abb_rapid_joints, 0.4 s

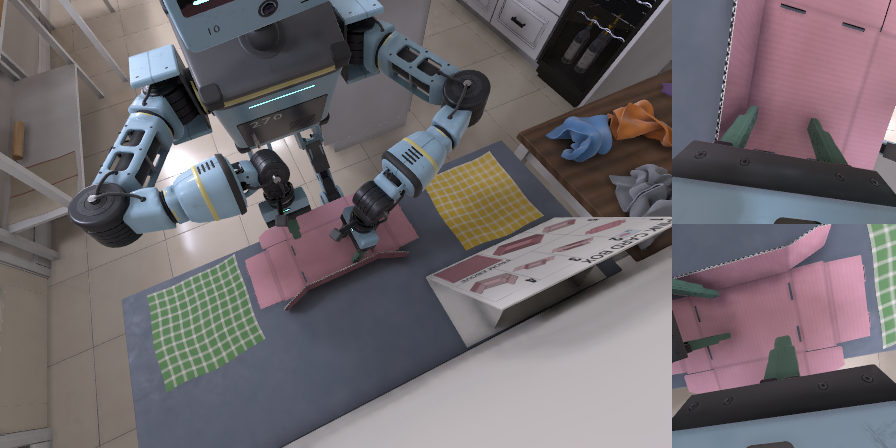R joints 125 32 -99 128 73 -85 97, 427 -94 97, 30 0 -95, 2 -100 0, 0. L joints 120 25 -105 99 94 -58 -17, 493 27 30, 0 -30 -95, -100 -1 0, 70. Torso joints 378. Base. Camera 798 -92 819, -44 13 -89, 39 92 -6
T_ROB_R: MoveAbsJ [125.1,31.5,-98.8,128.2,72.9,-84.5,97.1], vmax, fine, tool0;
T_ROB_R: g_MoveTo 0.0;
T_ROB_L: MoveAbsJ [120.3,25.0,-105.4,99.2,94.1,-58.4,-17.3], vmax, fine, tool0;
T_ROB_L: g_MoveTo 70.2;
Set_torso [378.4];
Set_base [0.0,0.0,0.0];

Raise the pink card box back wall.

T_ROB_R: MoveAbsJ [125.1,31.6,-98.7,128.2,73.1,-84.5,96.9], vmax, fine, tool0;
T_ROB_R: g_MoveTo 1.8;
T_ROB_L: MoveAbsJ [120.2,24.8,-105.2,98.3,94.3,-58.6,-18.0], vmax, fine, tool0;
Set_base [-3.2,0.0,0.0];
